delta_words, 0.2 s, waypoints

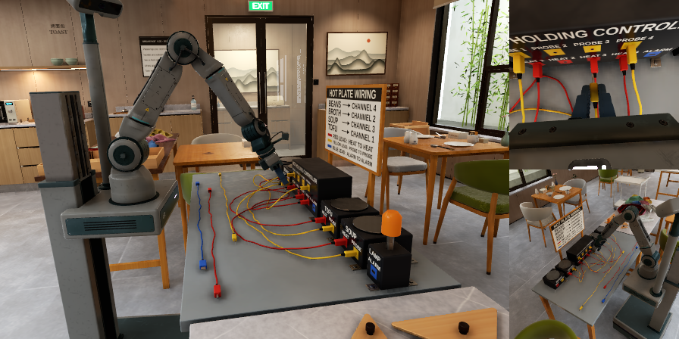R 101 341 1176, 49 87 7, 16 0 -99, 12. Base. Camera 441, -1 24 97, 100 3 0

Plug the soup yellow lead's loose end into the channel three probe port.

R right 2 down 2 near 1 tipaway 0 close 12 B500500500
